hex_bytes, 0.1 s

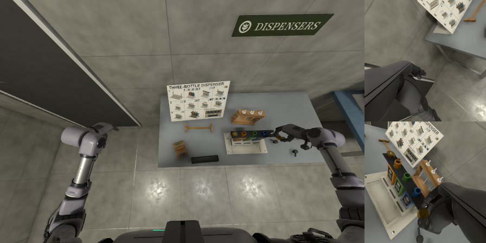R 603 738 182, 5 99 -16, -42 16 89, 22, tips 14 28 124, 22 65 126, 5 65 125, -12 43 55, -28 40 51. L -411 677 166, -22 95 -23, -24 -28 -93, 96, tips 15 12 123, 26 -105 124, 5 -106 125, -16 -106 122, -40 -102 103. Base. Camera 917, 0 93 36, 100 0 0

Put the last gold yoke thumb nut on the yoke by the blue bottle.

7D68688097847E6775ECE800800800800812804800800800800800800800800800800800800800800800000800800800800800800800800800800800800800800800800800800
